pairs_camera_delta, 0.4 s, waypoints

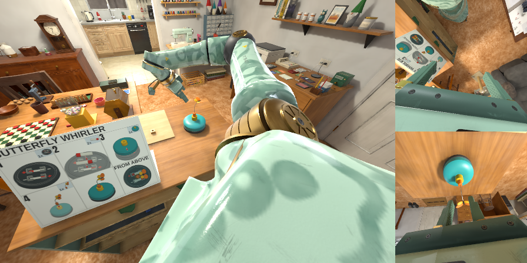R -70 -165 645, 40 38 83, -60 -57 55, 34. L -312 124 -113, -11 65 75, -45 64 -62, 110. Base. Head -63 46. Camera 574, 0 -70 -72

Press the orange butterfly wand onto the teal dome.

done
